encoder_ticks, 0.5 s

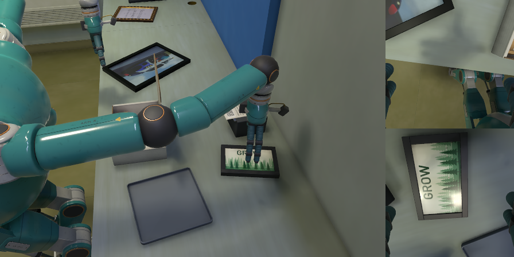R joints 118 40 -68 34 86 -98 133, 698 -217 127, -2 -1 -100, -40 -92 1, 126, tips 0 -75 146, 12 74 146, -12 74 147. L joints -45 102 88 127 -63 85 -46, 340 325 175, 0 -17 -98, 1 -98 17, 126, tips 0 75 145, 12 -74 147, -12 -74 147. Torso joints 354. Base. Camera 328 -782 787, 23 69 -69, 95 -32 -1
3387,2506,1277,2435,3022,932,3563,126,0,-75,146,12,74,146,-12,74,147,1531,3214,3054,3497,1327,3019,1521,126,0,75,145,12,-74,147,-12,-74,147,354,0,0,2048

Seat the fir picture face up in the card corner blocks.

3387,2505,1277,2433,3022,934,3561,126,0,-74,146,12,73,147,-12,73,147,1530,3216,3054,3496,1327,3020,1521,126,0,75,145,12,-74,147,-12,-74,147,354,5,-2,2064
